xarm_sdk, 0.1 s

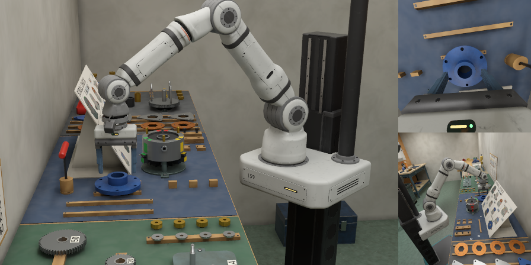R 616 -159 64, 0 1 -100, 75 -66 -1, 80. Base. Camera 1477 1013 611, -68 -67 -29, -71 71 1
arm.set_servo_cartesian([616.0, -158.9, 64.5, -179.6, -0.1, 48.7])
arm.set_gripper_position(615)
base.move(0.0, 0.0, 0.0)

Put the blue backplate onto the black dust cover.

arm.set_servo_cartesian([616.7, -159.4, 44.3, -180.1, -0.1, 48.7])
arm.set_gripper_position(538)
base.move(-0.1, 0.0, 0.0)
